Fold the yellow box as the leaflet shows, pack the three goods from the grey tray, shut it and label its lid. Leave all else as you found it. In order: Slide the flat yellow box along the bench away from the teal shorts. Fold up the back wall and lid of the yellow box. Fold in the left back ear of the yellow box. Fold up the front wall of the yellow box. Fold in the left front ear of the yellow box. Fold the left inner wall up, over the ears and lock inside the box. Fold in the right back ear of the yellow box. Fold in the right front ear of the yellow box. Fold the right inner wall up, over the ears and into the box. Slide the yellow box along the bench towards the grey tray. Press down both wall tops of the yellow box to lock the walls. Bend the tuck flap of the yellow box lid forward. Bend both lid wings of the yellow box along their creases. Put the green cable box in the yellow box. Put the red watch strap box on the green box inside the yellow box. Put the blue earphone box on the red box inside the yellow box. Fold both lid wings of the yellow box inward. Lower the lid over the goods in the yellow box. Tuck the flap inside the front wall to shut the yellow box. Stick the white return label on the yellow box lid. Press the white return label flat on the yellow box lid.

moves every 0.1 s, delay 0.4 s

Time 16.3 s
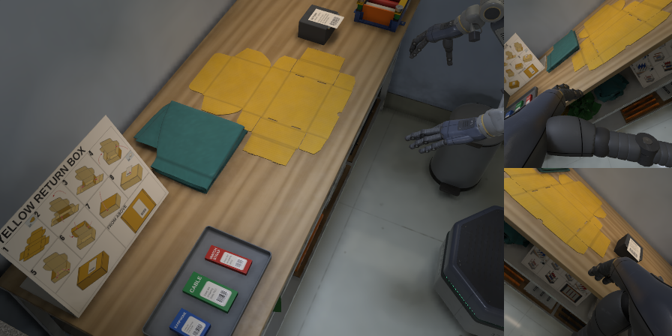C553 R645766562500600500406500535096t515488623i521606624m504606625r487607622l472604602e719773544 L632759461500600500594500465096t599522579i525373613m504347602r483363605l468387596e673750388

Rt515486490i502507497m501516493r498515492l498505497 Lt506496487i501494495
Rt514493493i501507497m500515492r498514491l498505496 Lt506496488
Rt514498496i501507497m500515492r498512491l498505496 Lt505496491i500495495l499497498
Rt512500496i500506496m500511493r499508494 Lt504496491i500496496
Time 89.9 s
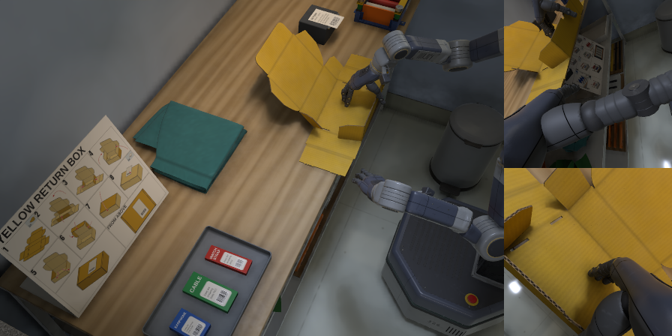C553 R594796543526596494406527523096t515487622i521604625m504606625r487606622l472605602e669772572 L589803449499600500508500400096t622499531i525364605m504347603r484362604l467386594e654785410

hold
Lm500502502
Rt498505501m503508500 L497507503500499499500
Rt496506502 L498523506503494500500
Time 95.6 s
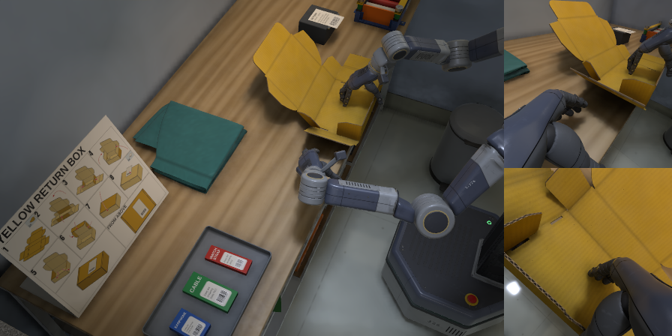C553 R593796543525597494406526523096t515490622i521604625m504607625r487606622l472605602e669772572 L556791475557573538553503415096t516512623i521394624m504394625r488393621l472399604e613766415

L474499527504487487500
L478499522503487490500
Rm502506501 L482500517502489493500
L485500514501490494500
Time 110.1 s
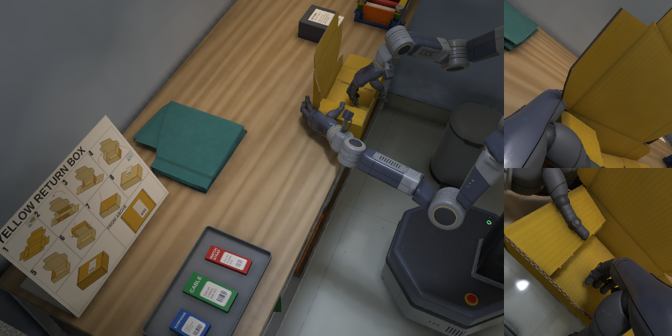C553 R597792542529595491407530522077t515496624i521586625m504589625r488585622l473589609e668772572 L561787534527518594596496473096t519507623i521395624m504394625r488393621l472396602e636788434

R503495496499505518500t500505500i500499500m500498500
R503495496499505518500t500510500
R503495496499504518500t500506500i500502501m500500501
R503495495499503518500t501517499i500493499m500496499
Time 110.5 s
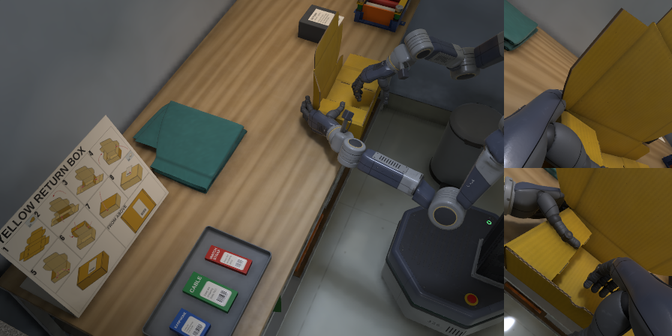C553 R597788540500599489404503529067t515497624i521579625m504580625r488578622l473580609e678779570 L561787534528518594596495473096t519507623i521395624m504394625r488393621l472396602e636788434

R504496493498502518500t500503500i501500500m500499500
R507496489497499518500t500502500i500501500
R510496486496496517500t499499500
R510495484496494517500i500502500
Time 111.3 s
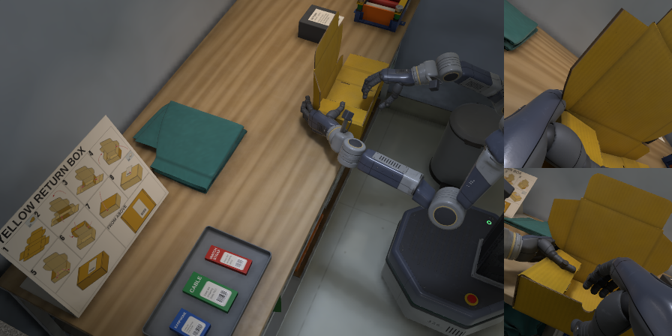C553 R599783533448584482417456535047t515515624i521576625m504577625r488578622l473580609e711794545 L561787534528518594596495473096t519507623i521395624m504394625r488393621l472396602e636788435

R483505490497498502500
R484506498
R487506504498500499500
R491506504496500494500e479499539
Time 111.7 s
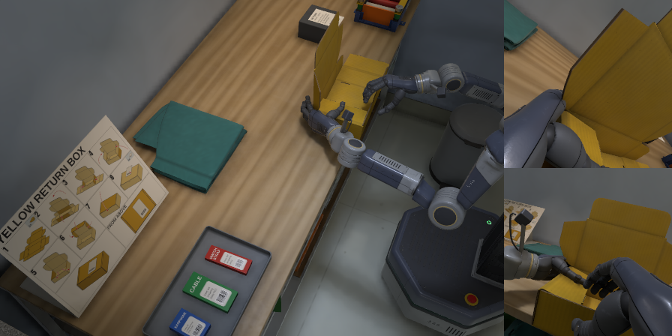C553 R597782525437573473423445533046t515516624i521577625m504577625r488578622l473580609e720793529 L561787534528518594596495472096t519507623i521395624m504394625r488393621l472396602e635788435

R493506503494500488500e472495546
R495505504493500485500e468491543
R496504502493500484500
R496505502493500483500
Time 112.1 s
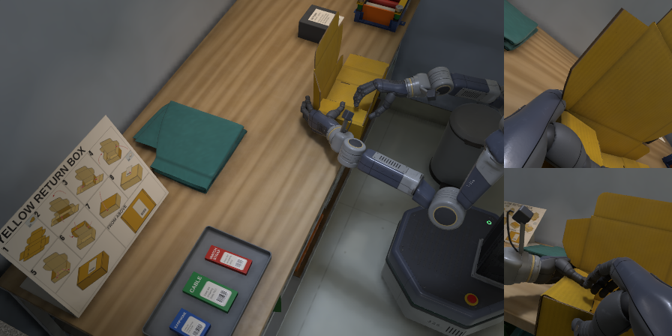C553 R590784524438572470422447534046t515516624i521577625m504577625r488578622l473580609e714794541 L561787534528518594596495473096t519507623i521395624m504394625r488393621l472396602e635788435

R496505501492500482500t499502500
R497506500492500482500
R498506499493500484500t500503500 L503504501500500501500
R499503499495500490500t500503500 L505497495495503501500
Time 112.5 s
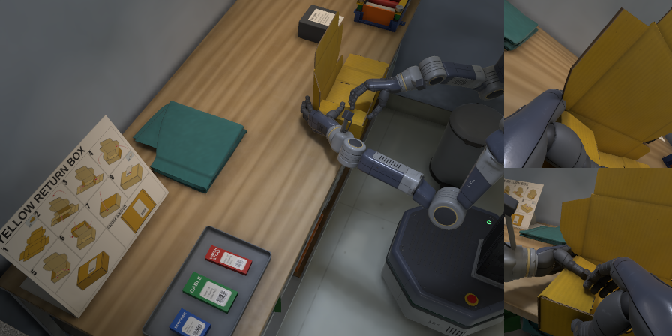C553 R588786525455581462413470539047t515515624i521577625m504577625r488578622l473580609e701791559 L561787534528518594596496473096t518507623i521395624m504394625r488393621l472396602e635788435

Rt500503500 L507490487490506502500
Rm500501500 L503487482491509502500
Rt500505500 L499490480494512501500t499502500
L495493480496515501500t501504500
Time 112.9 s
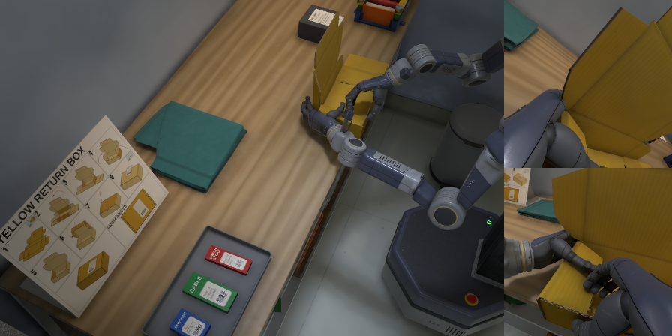C553 R588789524476585452409497541047t515515624i521577625m504577625r488578622l473580609e688784568 L561787534528520594596495472096t517506623i521395624m504394625r488393621l472396602e636788434

L494495481497516501500t502504500
Rt501504500 L494497484498517501500t502504500
L494499486499517501500t501503500
Rm500499501 L494502489500516501500
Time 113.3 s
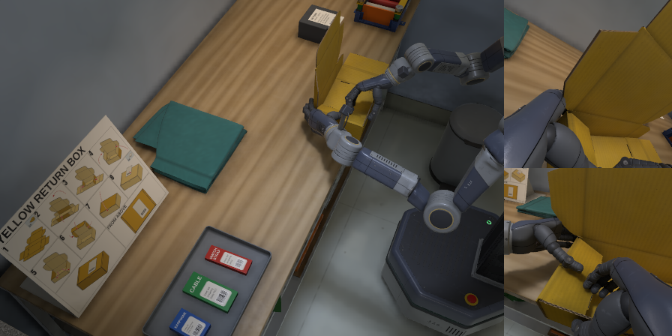C553 R588789524477585452409498541047t515515625i521577625m504578625r488578622l473580609e686784569 L562783526542532585591492458096t513507623i521394624m504394625r488393621l472396602e630784430

L494505492501515502500
Rt500502499 L497509495502511503500
L499513498503506503500i500503501
Rm500499500 L503513502502500502500i499505501e501502502
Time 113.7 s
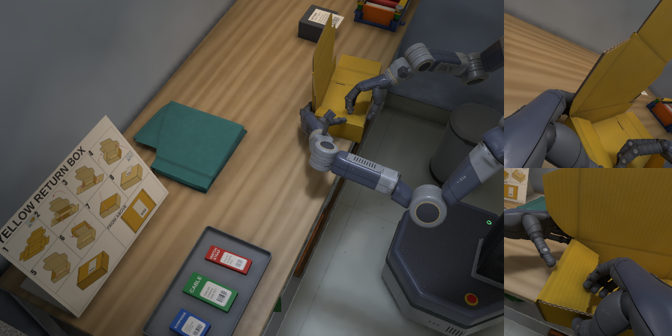C553 R588789524477585452409498541046t515517625i521577625m504578625r488578622l473580609e687784569 L560783518562534571577492437096t515512623i521394624m504394625r488393621l472396602e618776429

R501501500499500499500 L505510506501495502500i499506502e510509497
R500502498496500495500 L508506510501491501500i499507502e517515496
R499504496492500490500t500502500m500499499 L509502512500490500500i499508503
R499505494489500487500 L506500508500494500500i500507502
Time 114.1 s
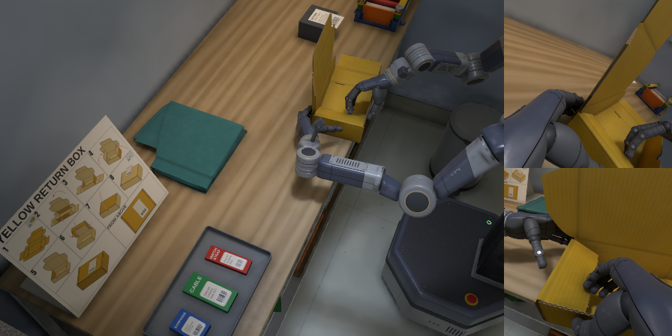C553 R588789524477585452409498541046t515517624i521577625m504578626r488578622l473580609e687784569 L558786516570534563568496426096t515512623i521393624m504394625r488393621l472396602e611771433

R499505493489500488500 L504501504500498500500i500506501
R498506492490501490500 L503502503499499500500t502497501
R498506490491501492500 L503502504499498499500i500499499
R498505489494501497500t502503500m500501500 L504502504499497499500t502495502i500495498
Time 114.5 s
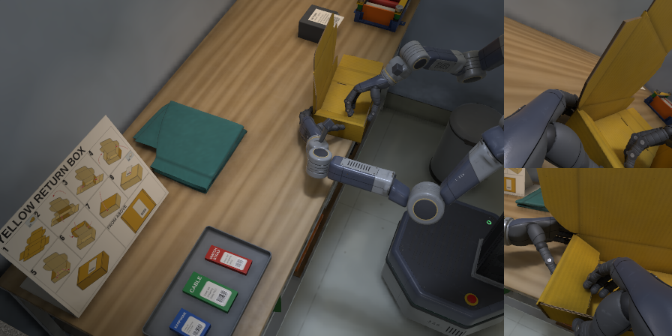C553 R588790523486582445409511540046t514516624i521577625m504577625r488578622l473580609e684782570 L560789520561534571576498435096t513514622i520399626m504394625r488393621l472396602e617776431

R497505488498500501500e498500499 L504502504499497499500t502493503i500492498
R495503489500500503500 L503502504499497499500t502492503i501491497
R494499490502500504500i500498500 L503503504499497499500t502492503i501491497
R494496490503499504500 Lt502492503i500493497
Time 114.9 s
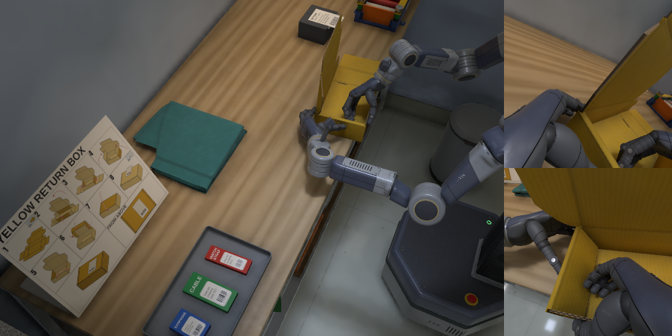C553 R587792519496575434413529539047t514516624i521578625m504577625r488578622l473580609e679780570 L560790521560534572577497437096t514517621i521406627m504394625r488393621l472396602e618777431

R493494490504499505500t503503500 Lt502492503i500493497
R495494492t503504500 Lt502491503i500493497
Rt504505500i503501500
Rt504506500i504501500 Li500494498
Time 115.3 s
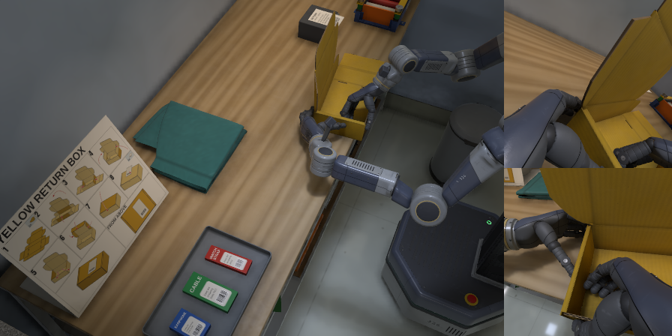C553 R585793515493576435412525540047t514515624i519577625m504578625r488578622l473580609e678780569 L560790521559534573579495439096t515515622i521398626m504394625r488393621l472396602e619778431

Ri505501501 Lt502492503
R500496495t504506500 L507503506
R503496491499501502500t504506500i505501501 L511503505500501500500i500501500
R506496488499504502500 L515503504500504500500i500503501
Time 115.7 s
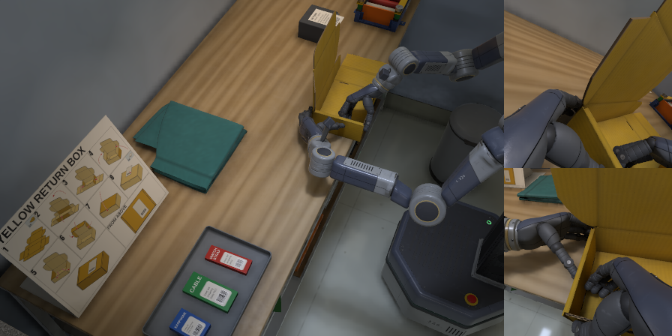C553 R583793514491578438411522541048t514514624i518576625m504578625r488578622l473580609e676779568 L560790521559534573579495439096t515513623i521395624m504394625r488393621l472396602e619777431

R507497486499505502500t504506500 L516503504500505501500t502493502i500503501
R507497488499505502500i505501501 L515503503500505501500
R505500494497502499500t503507500 L509502496500504501500
R504503499496500496500i506501500 L502500490500502500500
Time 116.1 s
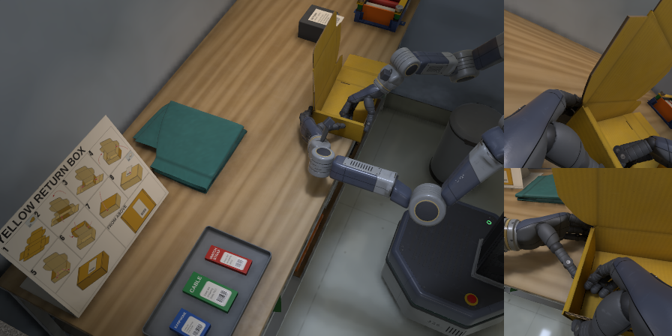C553 R584792514489578438413522543047t515515625i519577625m504578625r488578622l473580609e677780568 L561790520562534571577495436096t515512623i521393624m504394625r488393621l472396602e618777431

R502503502497499497500t502507499 L500491492499500499500t502494502
Rt500506499 L500482497497499498500
Rt499505499i500499500 L503478503497498497500t500503499
Rt498504499 L505480506497496497500t499506498i501498499
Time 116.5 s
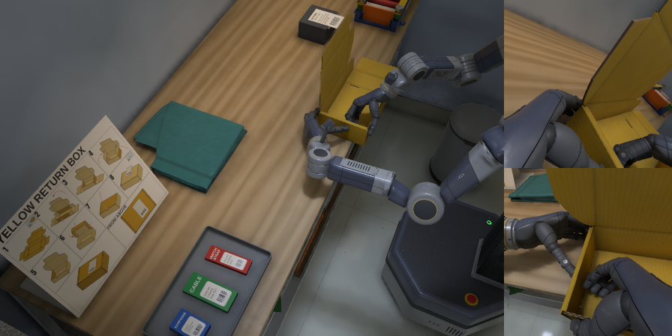C553 R587793511486577438416524549047t516516625i521578626m504578625r488578622l473580609e679782565 L564790518567534566571495430096t515511623i521395624m504394625r488393621l472396602e617776431

Rt498502499i499498500 L504488505t499507498
Ri499498500
Rt498501500i498498500 Lt499502500
Rt498501500i499499500 Li500496499
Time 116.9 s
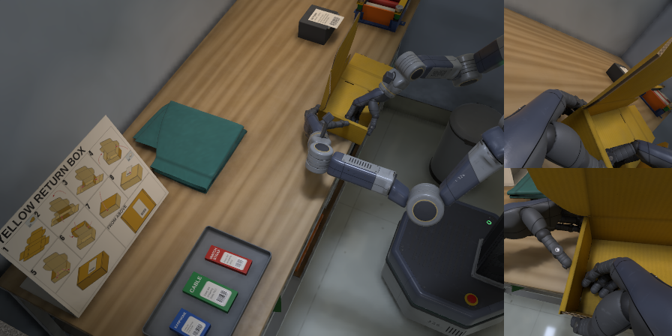C553 R587794511488576436416527548044t517519624i525578626m504578625r488577622l473580609e679782565 L564783517568534565572489431096t516507625i521395625m504394625r488393621l472396602e616775429

Rt498500500i499499500 Li500495498
Ri499499500
Rt499500500 L502498500
Ri499499500 L504498499i500501500e499498496
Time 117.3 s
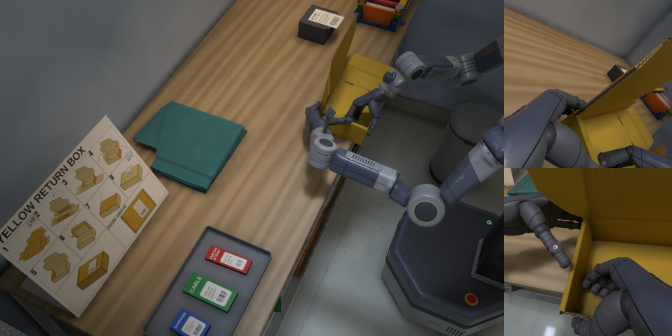C553 R587794511488576436416527548044t516519624i523577626m504578625r488578622l473580609e679782565 L564781518567534566573488433096t515513623i521397625m504394625r488393621l472396602e616775428

L504498499i500502501
Rt500501500 L503498499
Rt500501500 Li500502501m501503500
Li500503501m501503501
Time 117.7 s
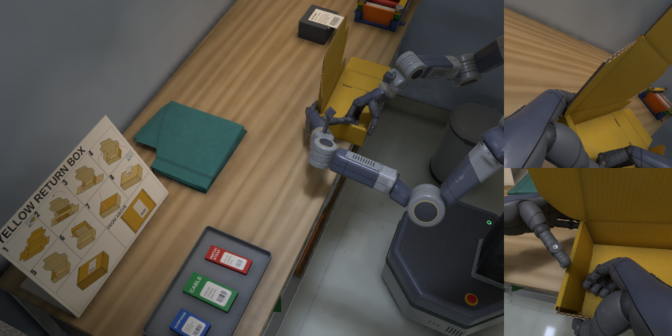C553 R587794511488576436416527548045t515517624i521577626m504578625r488578622l473580609e679782565 L565781518567534566573488432096t515512623i521392623m504392625r488393621l472396602e616775428

Li500503501
R500500499i500501499 L502500500500498500500
R499500495 L504500499500492501500
R498499493t501502500 L505500497500488501500
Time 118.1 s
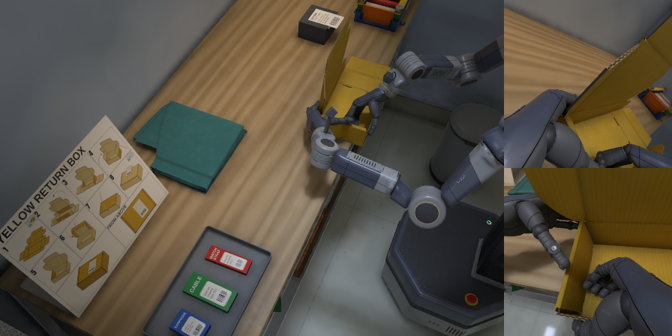C553 R587794511488576436416527548046t514516624i521576626m504578625r488578622l473580609e679782565 L565781518567534566573488433096t515512623i521393624m504393625r488393621l472396602e616774427

Ri500501500 L506500497501486501500i500502501m500502500
R500499499 L505502498501488501500
Ri500501501 L504509499501494502500m499500500
L502515500501498502500m500499500
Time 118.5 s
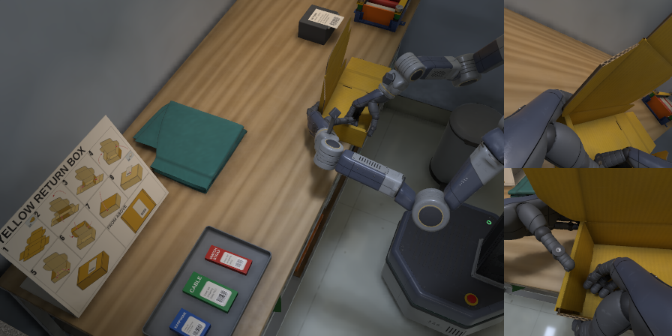C553 R587794510488576436416527548046t514516624i521577625m504578625r488578622l473580609e678782565 L565781518561535571578488439096t515512623i521394624m504394626r488393621l472396602e619776426

L502518501501500502500
Rt502504500 L502519501501500502500m500499500
Ri501501500 L503521501
Rt502505499i501501500 L503522501500500501500t491499500i499503501
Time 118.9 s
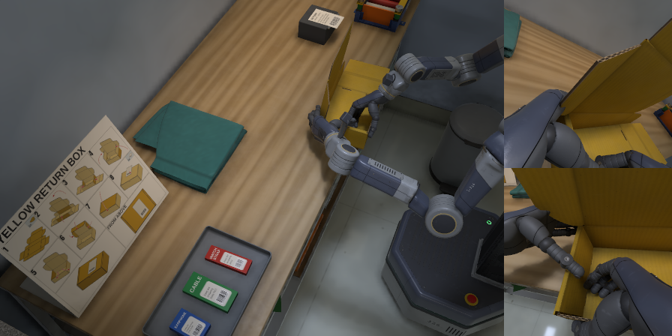C553 R587794509488576436416527548048t514515624i520577625m504578625r488578622l473580609e678781565 L566783517550534580586492450096t515512623i522394624m504395626r488393621l472395602e629783425

L504517502500501502500t484498501i498503501
Lt480497501
Rt502505500 Lt477496501i496503501
Lt475495502i495504501
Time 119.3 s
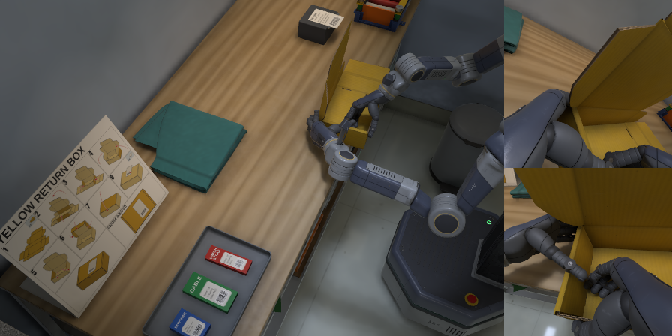C553 R587794509488576436416527548048t514515625i521577625m504578625r488578622l473580609e677781565 L565788517549534581587494450096t528514622i522393624m504394626r488393621l472396602e631784427

Lt472495501
Rt502505500 Lt470495500
R500501501500499499500t502499500i500506500m500506500r500506500l500506500 Lt469493501i496502501
R499502502500497500500t502497500i500507500 L504516502t468492500i496502500
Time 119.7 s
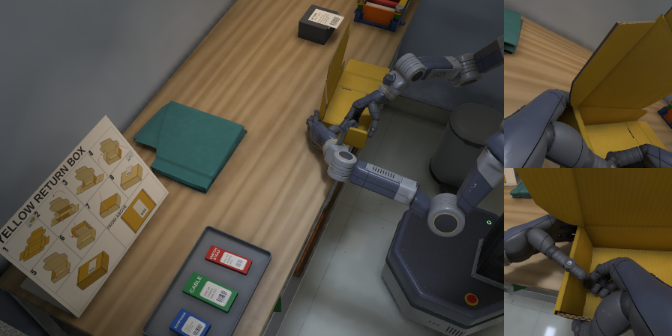C553 R587794509488576436416527548047t515515624i521578625m504578625r488578622l473580609e677781565 L565789516549535580586494450096t532514622i523393624m504394626r488393621l472396602e631784427

R499504504500495500500t502496500i500508500 Lt467492499
R500505504500494500500 Lt468491500
R500505504500493500500t499499500 Lt467490500
R500507504500493499500t499499500r499503500
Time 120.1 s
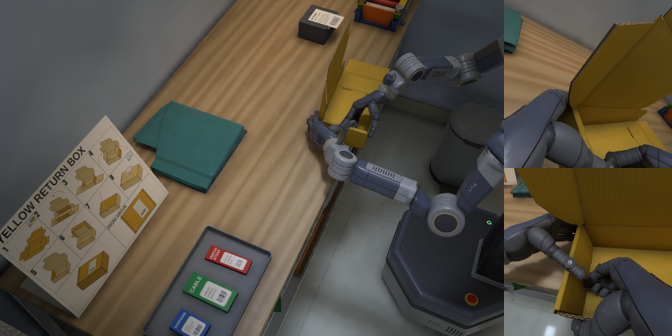C553 R587794509489576436416527547051t516515624i521580625m504580625r488580622l473583609e677781565 L565788517549535580586493450096t530515622i521394624m504394626r488393621l472396602e630784427

R499507504500495499500t498500500l499501500 L502512501502500501500t468490500
R499507503t498500500i500499500r498505500l498502500 L497500501501499501500t471490501i498504501
R499507502499499498500i500501500r498504501l498502500 L493489498501500501500t470489500e493496496
Rt498506500i500498500m500499500r498500501l498498500e500499503 L490483490502502500500t474488500
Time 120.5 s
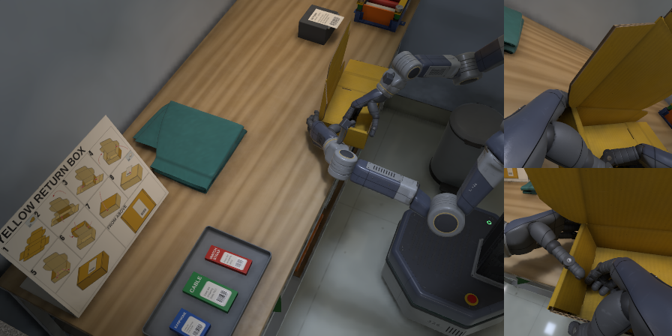C553 R587795511494576435411526538060t517510624i521586625m504583625r489581621l474585609e678781566 L565788517549535580587493450096t527516622i520394624m504394626r488393621l472396602e630784427

Rt499511499i500495500m500498500r498499501 L490486484502506500500t481490499i501499500
Rt500516499i500493500m500496500 L491496483502512502500t488495498i501495499
R502506500t499510499i500496500m500498500 L493506485503514504500t490500497i503494498
Ri500497500m500497500r498498500l498497500 L497514492504511505500t493501497i502495498
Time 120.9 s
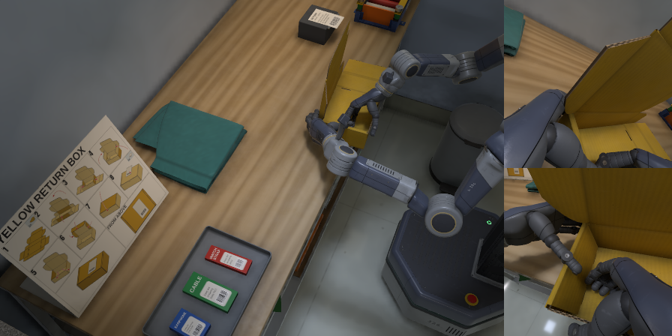C553 R587795511496576435410525535061t516509624i521586625m504583625r489581621l475584609e678781567 L564784516550535579586490451096t509510623i518400626m504394626r488393621l472396602e628782426

R502505500499500499500t499504500i500499500m500499500 L501516500504505504500t513507501i503496499
R502501499499500500500t499503500i500501500 L506513507502499503500t516507502
R501498498498500501500t499502500m500501500 L508508509501495502500t515506502i501496499
R499496495498501503500t499501500 L506503506500495500500t510503500
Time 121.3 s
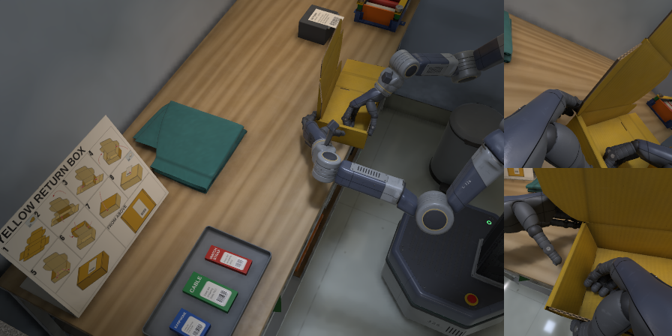C553 R587795511496576436410525535051t516514624i521581625m504580625r489579621l474582609e678780568 L561784510561534572578494438093t495504622i520397625m504394626r488393621l472396602e621777425

R498494493499501504500i501501500 L505502503499497499500
R496495491501500504500t501500500 L505502503499498499500t506501500
R495496491502499503500i501502500m500501500 L504502503499498499500t506501501
R495494492502499502500 L505502504499497498500t506500501i499500500
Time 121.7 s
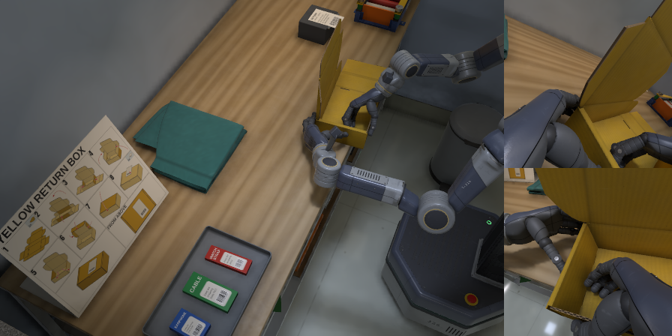C553 R586794511495576435410524535051t515514624i520581625m504580625r487577621l473579609e678781568 L562789512558534574579499439096t510511623i522393624m504394626r488393621l472396602e623780427

R496494493502499501500 L505502504t507500501
R497495494 L506502505499499499500t507498501
hold
Lt506497501i500501500
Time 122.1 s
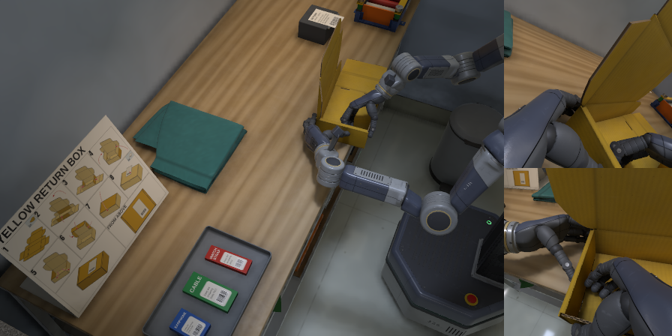C553 R585793508491577437409519536055t513510624i520581625m504581625r487577621l473579609e677781566 L562790513556534576581497442096t512513622i522393624m504394626r488393621l472396602e625781426

Rt503504500 Lt506497501
R499498495499500502500 L507502506500499500500
R499498495499503502500 L507502507500502500500t507497502
R498498493499504501500 L506502508500504500500
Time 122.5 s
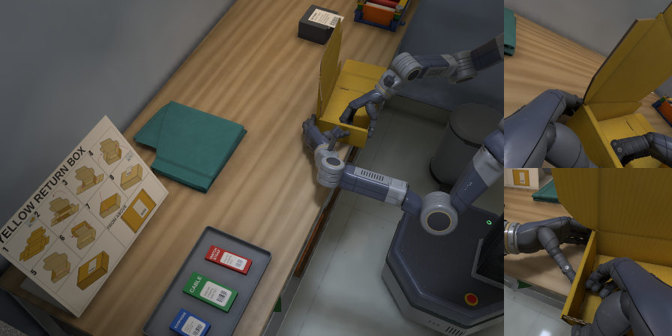C553 R584792507491578438409518537056t512509624i518580625m504581625r487577621l473579609e675780566 L562790512556534576581495442096t514514622i521393624m504394626r488393621l472396602e625781426

R498498493499505501500 L506502509500505500500t506497501
R498498493499506501500 L506501509500505500500
R498498493499505501500 L506501508500505500500t506496501
R498499493499503501500 L506501507500504500500t507496502
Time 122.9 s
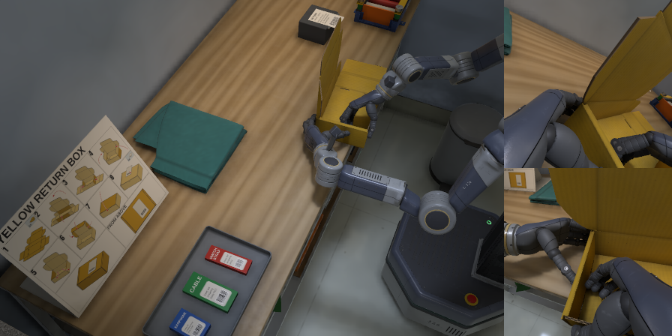C553 R584792507488578439410518540056t512509624i518579625m504581625r487577621l473579609e676780566 L562790512559534574579495439096t515513623i521395624m504394626r488393621l472396602e624780426

R499502495498500500500 Lt507495502
R500505496498498498500
R500507497498497497500
R501508498497497497500 L505500505t510494502
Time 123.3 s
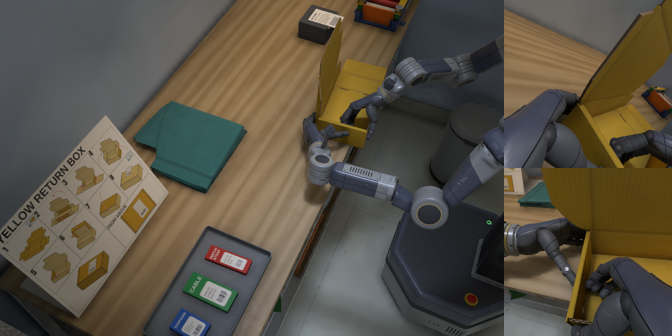C553 R583792506483578440414518548056t512509624i518579625m504581625r487577621l473579609e675781564 L563790514566534567573495432096t515514622i521394624m504394626r488393621l472396602e619777428

R502509498497498496500 L503499503500498500500
R503508498497499496500e499498503 L502499501t510493502
R503506498 L501498499499497500500t510494502i501502500
L498496498499498499500t510494502
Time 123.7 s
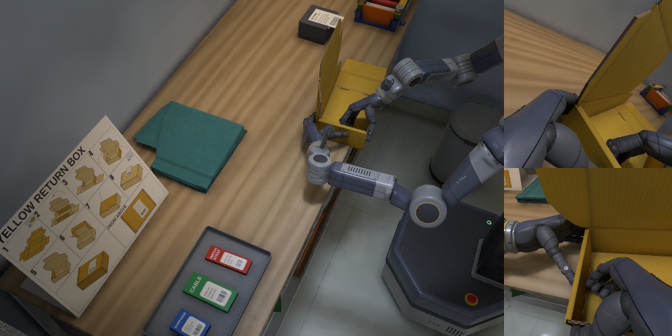C553 R583794506486577438415522547058t514508624i519582625m504581625r487577621l473579609e675781564 L563790514566534567572495431096t513514622i521394624m504394626r488393621l472396602e618776429

L495490496500502499500i500504501
L495483496499503499500i500505502e486487497
R502506498499499498500 L499479499498499498500t502497501i500507503e494493492
L504481503497493497500t494503499i500508502
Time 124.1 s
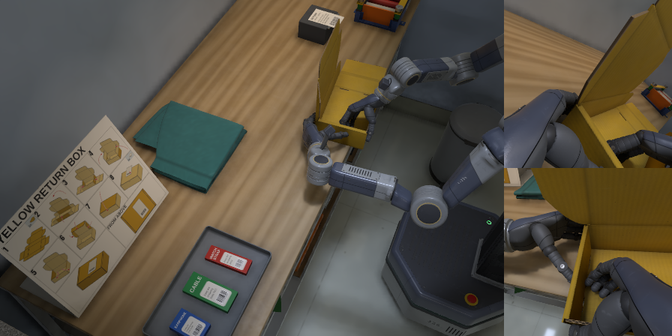C553 R583795506488576436415525546059t516508624i520583625m504581625r488577621l474579609e675780565 L562790513565535567573495432096t516512623i521393623m504394626r488393621l472396602e618776428

L508489510498489497500t492505498i500509502
L508497513500489499500
L506507509501494501500t496503499i500505501
L502515503501498502500i500505502
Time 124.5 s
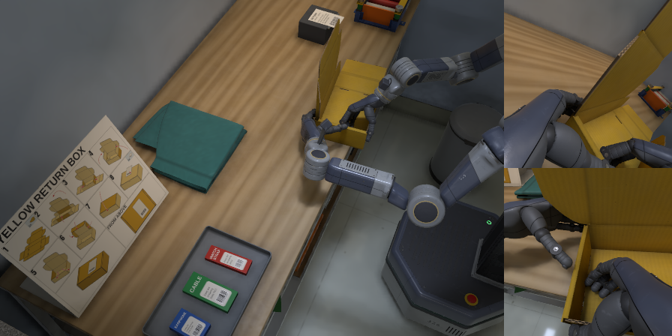C553 R583795506488576436415525546059t516509624i520584625m504581625r488577621l474579609e675780565 L561783512567534566572492431096t524507625i521397625m504394626r488393621l472396602e615773427

L501518500501500502500
L501518500i500505501
L501521500501501502500
L502520501i499502500
